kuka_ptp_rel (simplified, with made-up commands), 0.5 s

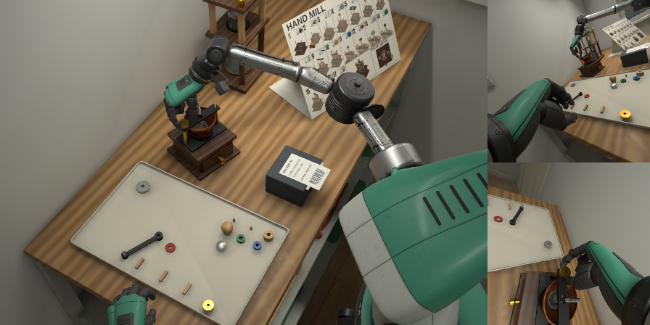R joints 116 58 -90 62 108 -70 -28, 647 -388 1017, 1 0 -100, 85 53 1, 1, tips 2 34 124, 29 57 125, 6 43 70, -9 40 63, -22 39 56. L joints 65 47 -43 94 114 -57 -36, 564 85 968, 1 -55 -83, -41 76 -51, 16, tips 15 -32 124, 21 -62 125, 4 -62 125, -13 -63 122, -28 -65 109. Torso joints 180. Base. Camera 256 473 2004, 16 -61 -78, -97 -25 -1

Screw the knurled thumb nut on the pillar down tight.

R: GRIP(0.0)
R: SET_thumb({thumb_x 5.8, thumb_y 0.4, thumb_z -1.9})
R: SET_index({index_x -4.7, index_y 1.8, index_z -0.3})
L: PTP_REL {A1 0.01, A2 0.01, A3 -0.01, A4 0.05, A5 -0.03, A6 0.02, A7 0.05}
L: GRIP(15.7)
